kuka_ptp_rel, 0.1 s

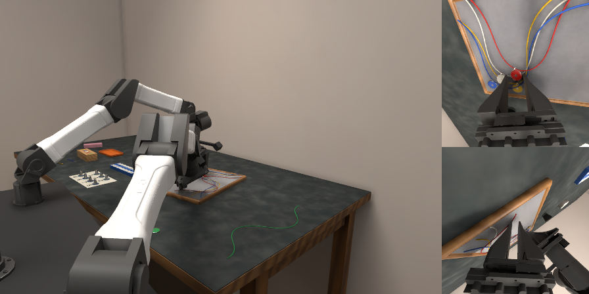R joints 49 73 37 21 87 54, 480 246 27, 45 60 -66, -10 77 63, 12. L joints -5 60 49 57 94 104, 628 324 29, 22 10 -97, -91 -33 -24, 31. Camera -28 -618 394, 60 77 -23, 79 -61 1

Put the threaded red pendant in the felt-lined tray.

R: PTP_REL {A1 0.00, A2 -0.68, A3 0.85, A4 0.08, A5 0.10, A6 0.00}
L: PTP_REL {A1 0.00, A2 -0.15, A3 -1.07, A4 1.90, A5 0.00, A6 0.00}
L: GRIP(34.1)
